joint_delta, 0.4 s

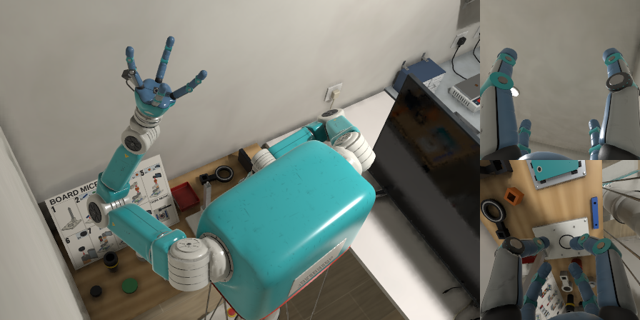R joints 39 45 -74 129 41 -88 -24, 283 -167 992, 14 4 -99, -39 92 -2, 39, tips 0 -27 123, 26 0 123, 0 26 123, -26 0 123. L joints 66 20 -1 129 -27 -7 -22, 258 170 1784, -15 -28 95, 62 72 31, 126, tips 0 73 123, 73 0 123, 0 -73 123, -73 0 123. Torso joints 672. Base. Camera -352 557 2414, 43 -44 -79, -64 -76 8

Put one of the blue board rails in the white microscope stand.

R443444402391424575431502t500500500i502500500m500502500r498500500 B500500500
